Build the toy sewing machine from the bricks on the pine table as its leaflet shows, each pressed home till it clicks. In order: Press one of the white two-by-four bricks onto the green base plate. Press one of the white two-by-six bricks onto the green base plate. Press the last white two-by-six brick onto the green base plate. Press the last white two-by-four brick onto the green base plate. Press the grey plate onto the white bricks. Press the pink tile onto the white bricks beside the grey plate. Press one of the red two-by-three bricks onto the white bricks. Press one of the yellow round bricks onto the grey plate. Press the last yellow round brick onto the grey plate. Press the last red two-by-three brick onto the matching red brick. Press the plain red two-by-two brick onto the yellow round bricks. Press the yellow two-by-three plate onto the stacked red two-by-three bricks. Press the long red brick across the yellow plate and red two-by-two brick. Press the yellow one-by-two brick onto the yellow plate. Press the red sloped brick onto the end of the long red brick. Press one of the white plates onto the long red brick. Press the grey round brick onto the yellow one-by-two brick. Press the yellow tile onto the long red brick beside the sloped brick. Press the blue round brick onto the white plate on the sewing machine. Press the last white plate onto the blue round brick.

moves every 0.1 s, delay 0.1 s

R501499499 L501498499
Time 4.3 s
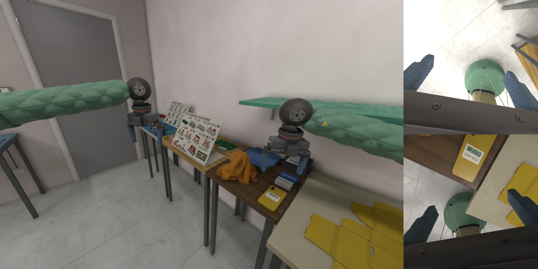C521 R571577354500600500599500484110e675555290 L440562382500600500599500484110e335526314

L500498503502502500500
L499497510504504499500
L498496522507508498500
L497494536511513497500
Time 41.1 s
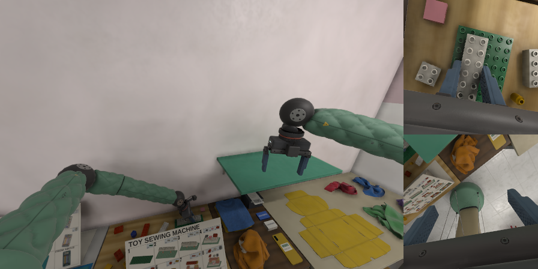C521 R571577354500600500599500484110e675555290 L484715412542590509521500402030e375588355

L500516499
L499517498
hold
hold
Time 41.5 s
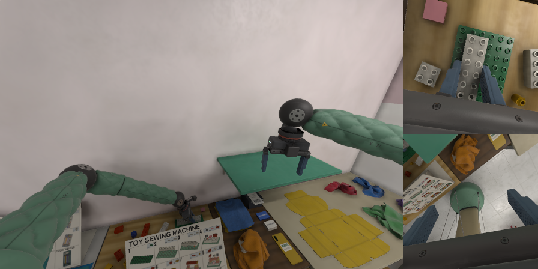C521 R571578354500600500599500484110e674555291 L484716413542590509521500402030e376588356

L500508498
L500501498
L500499498
L500499498500500501510
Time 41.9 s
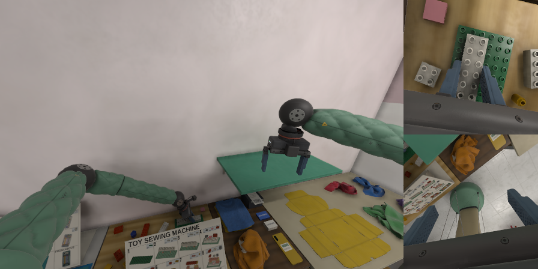C521 R571578354500600500599500484110e674555290 L484715411542590509520500402030e375588354

L499499497500500501506
hold
hold
hold
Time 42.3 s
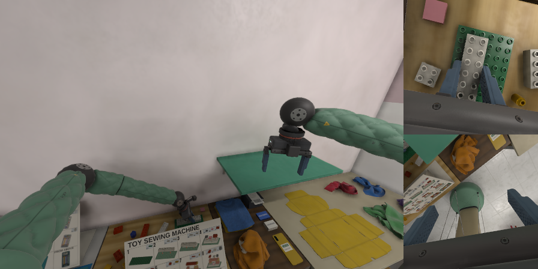C521 R571577353500600500599500484110e675554289 L484715411542590509520500402030e375587354

hold
L500498499
L500491499
L499484498e503494503
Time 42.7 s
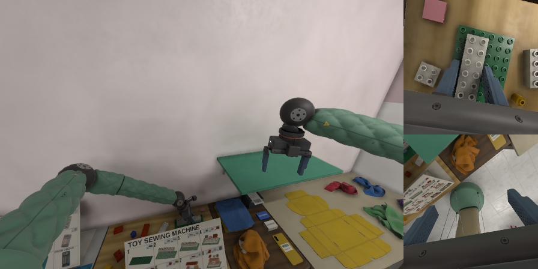C521 R571577353500600500599500484110e675554289 L484715411542591509520500402036e375587354

L493480496500502502500e500490502
L484480493499505504500
L469488487499509508500
L456495482499513512540
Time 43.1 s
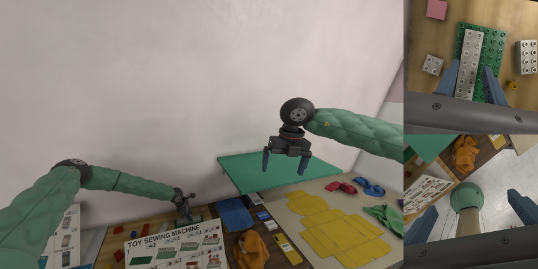C521 R571577353500600500599500484110e674554289 L479708409538592506516500401036e371581353

L447498479499516514540
L445498478500516514540e481497488
L444498479501516515540e481498487
L445498480501516515528e481500486
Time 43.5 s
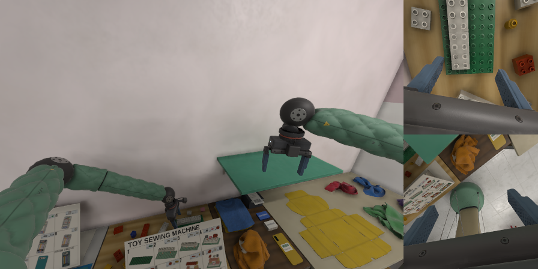C521 R571577353500600500599500484110e675554289 L457707400519598499493501400092e362576347

L451499482502515513500e480504484
L461502485502512510500
L476506491501507507500
L490510496501503504500
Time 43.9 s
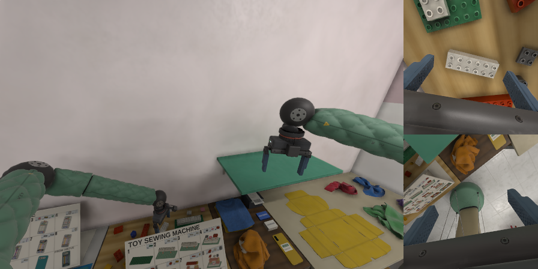C521 R571577353500600500599500484110e675554289 L438708394502600500473500404110e352576340

L497508498
hold
L500498499500500500500
hold
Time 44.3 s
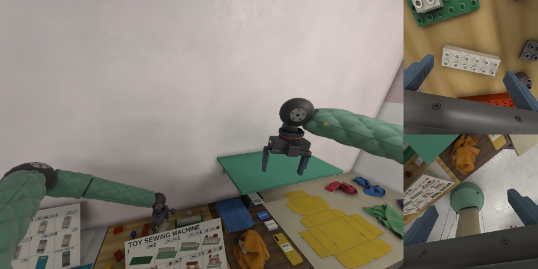C521 R571577353500600500599500484110e675554289 L437711393500600500471500404110e352577339

hold
L501501499
L501506499
L501511499
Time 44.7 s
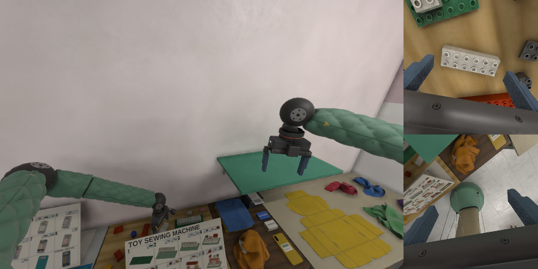C521 R571577353500600500599500484110e675554289 L437711393500600500471500404110e352577340

L501513500
L501511499
L500508498
L500503499
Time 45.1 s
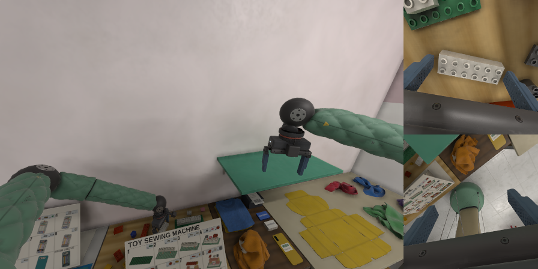C521 R571577353500600500599500484110e675554289 L437717393500600500471500404110e354580341

hold
hold
L500498499500500500472
hold
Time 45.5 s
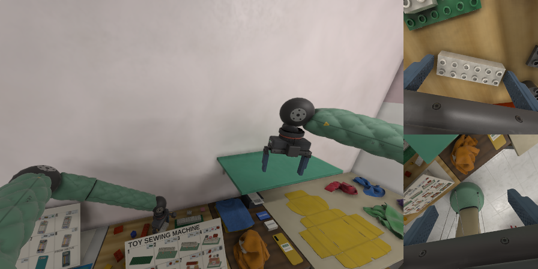C521 R571577353500600500599500484110e675554289 L437717393500600500471500404110e354581341

hold
hold
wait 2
L501491499
L502483499500497500500e504494504
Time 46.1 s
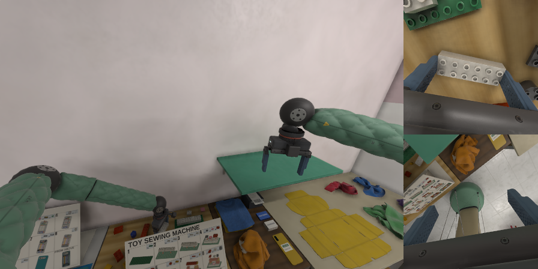C521 R571577353500600500599500484110e675554289 L437717393500600500471500404094e354581341

L507478500500487500500
L514477500500477500500
L518482501500471500500
L519489502500469500500e514504511
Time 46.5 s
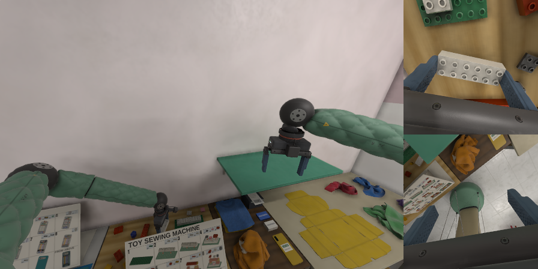C521 R571577353500600500599500484110e675555289 L440710394500600500490500401094e353578341

L519494502500467500500e516506512
L519496502500467500500e517508512
L518497502500467500500
L519499501500467500500
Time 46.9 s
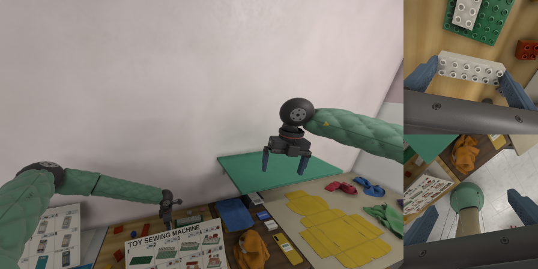C521 R571577353500600500599500484110e675554289 L448707395500600500537500407094e357579344

L519498502500468500500
L518498502500468500500e516509510
L519498502501467500500e518509511
L519498502501467500500e517510510
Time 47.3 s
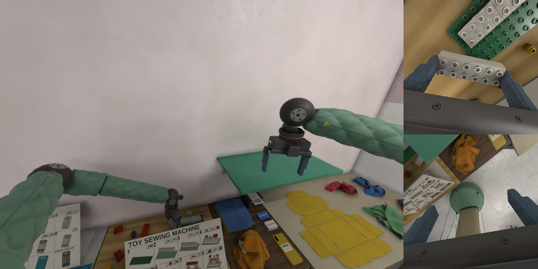C521 R571577353500600500599500484110e675554289 L456706396500600500576500435094e361582346

L519498502500467500500e518511510
L519498502500467500500e517511509
L519500502500467500500e518512509
L517502502500468500500e517513508
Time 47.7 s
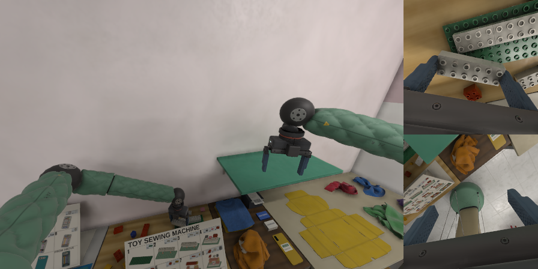C521 R571577353500600500599500484110e675554289 L464706398500600500598500479094e367585349

L515504501500474499500e516513507
L510505500501482499500
L505503500501490500500
hold
